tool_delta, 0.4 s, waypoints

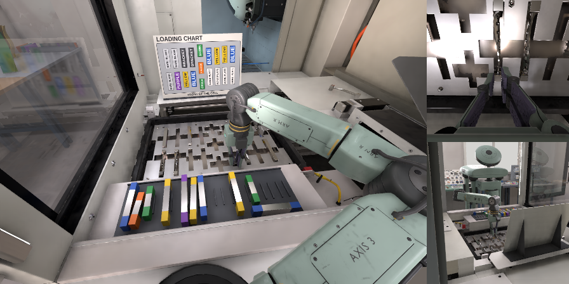R 79 461 426, 0 100 0, 99 0 14, 13. Base. Head -8 41. Camera 542, 0 66 75, 100 0 0

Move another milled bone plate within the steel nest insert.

R500500503500500500487 B500500500
